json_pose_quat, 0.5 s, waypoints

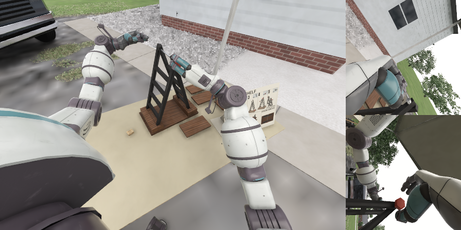R 613 300 1189, 48 87 -3, -64 38 66, 64, tips 21 16 153, 34 100 154, 9 100 154. L 736 609 1203, 10 -99 10, -100 -9 3, 0, tips 30 -54 100, 26 -60 154, 8 -54 93. Base. Head 34 50. Camera 161 43 1472, 53 35 -77, 55 -83 0
{"right": {"position": [0.613, 0.300, 1.189], "rotation": [0.434, -0.122, 0.709, 0.542], "gripper": 0.064, "thumb": [0.021, 0.016, 0.153], "index": [0.034, 0.100, 0.154], "middle": [0.009, 0.100, 0.154]}, "left": {"position": [0.736, 0.609, 1.203], "rotation": [0.506, 0.504, -0.444, 0.541], "gripper": 0.000, "thumb": [0.030, -0.054, 0.100], "index": [0.026, -0.060, 0.154], "middle": [0.008, -0.054, 0.093]}, "base": [0.000, 0.000, 0.000], "head": [0.585, 0.874]}

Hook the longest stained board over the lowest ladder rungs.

{"right": {"position": [0.589, 0.257, 1.190], "rotation": [0.434, -0.123, 0.708, 0.543], "thumb": [0.021, 0.015, 0.153], "middle": [0.009, 0.099, 0.154]}, "left": {"position": [0.736, 0.608, 1.204], "index": [0.026, -0.059, 0.154], "middle": [0.009, -0.054, 0.093]}}
